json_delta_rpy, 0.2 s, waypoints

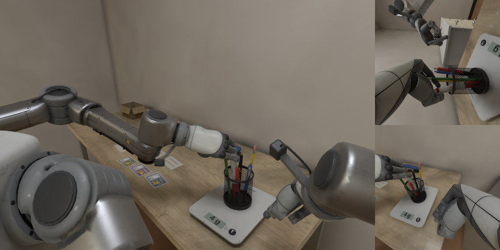R 174 -544 921, 22 50 -84, 76 -62 -17, 0, tips 22 48 87, 18 52 135, 7 47 80, -11 43 71. L 357 -484 951, 52 -62 -59, 62 75 -24, 7, tips 16 -34 134, 17 -66 135, 7 -48 68, -11 -47 60. Camera -180 -421 1255, 93 10 -35, 9 -100 -4

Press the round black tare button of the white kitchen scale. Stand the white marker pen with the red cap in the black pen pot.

{"right": {"position": {"x": 0.1, "y": 0.0, "z": 0.0}, "thumb": {"thumb_x": 0.5, "thumb_y": 0.0, "thumb_z": 0.0}, "index": {"index_x": -0.2, "index_y": -0.1, "index_z": 0.4}, "middle": {"middle_x": 0.3, "middle_y": -0.2, "middle_z": 0.8}, "ring": {"ring_x": 0.0, "ring_y": 0.0, "ring_z": -0.1}}, "left": {"position": {"x": 2.9, "y": 2.4, "z": 16.7}, "grip": 0.10, "thumb": {"thumb_x": 0.0, "thumb_y": 2.8, "thumb_z": 0.0}, "index": {"index_x": 0.0, "index_y": -2.9, "index_z": 0.0}, "middle": {"middle_x": 0.0, "middle_y": 0.0, "middle_z": 1.0}, "ring": {"ring_x": 0.0, "ring_y": 0.5, "ring_z": 1.0}}}
